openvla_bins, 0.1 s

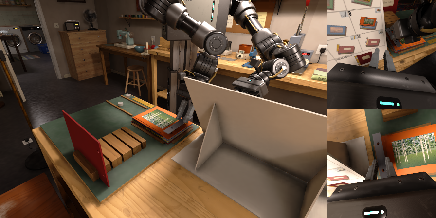R 71 33 644, -38 92 5, -72 -33 60, 23. L 225 -18 609, -80 59 -8, -32 -32 89, 15. Base. Camera 413, 0 -88 -48

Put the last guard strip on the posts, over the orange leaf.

128 129 128 128 128 129 22 128 128 128 128 128 128 34 128 128 128
